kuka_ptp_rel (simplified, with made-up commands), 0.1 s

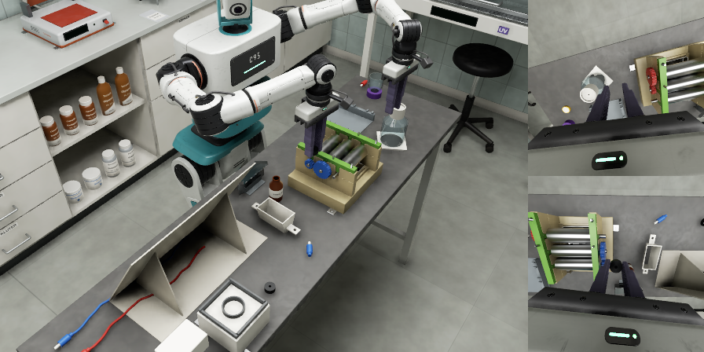R joints 104 26 -84 90 -76 102 -109, 461 -99 203, -1 0 -100, -8 -100 0, 28. L joints 117 38 -107 81 -70 94 38, 520 240 201, 0 0 -100, -5 -100 0, 30. Torso joints 380. Base. Camera 1111 -1055 1122, -49 56 -66, 75 66 0

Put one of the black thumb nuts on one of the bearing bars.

R: PTP_REL {A1 -0.19, A2 -4.83, A3 -0.27, A4 -8.27, A5 -1.14, A6 0.10, A7 -5.58}
R: GRIP(0.2)
